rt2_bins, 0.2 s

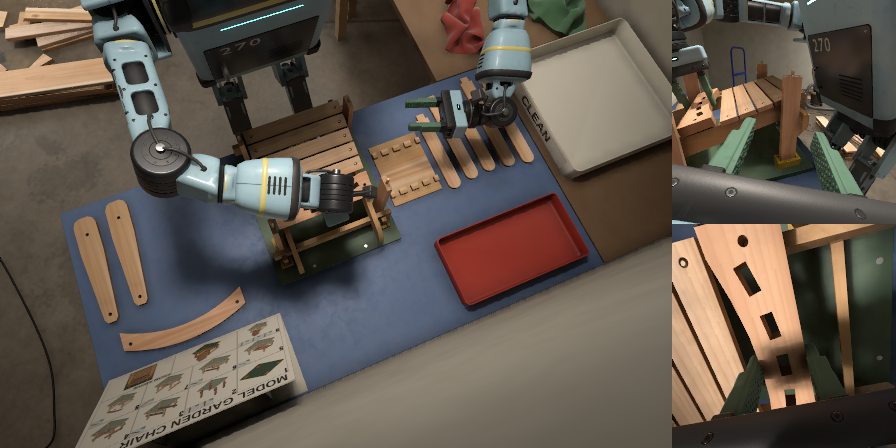R 466 6 127, -27 1 -96, 96 1 -27, 44. L 352 276 173, -35 -94 -2, -92 34 -19, 60. Base. Camera 782 -126 1112, -25 13 -96, 38 93 3

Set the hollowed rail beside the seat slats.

0 127 128 125 128 128 128 177 128 128 128 128 128 128 116 128 128 128
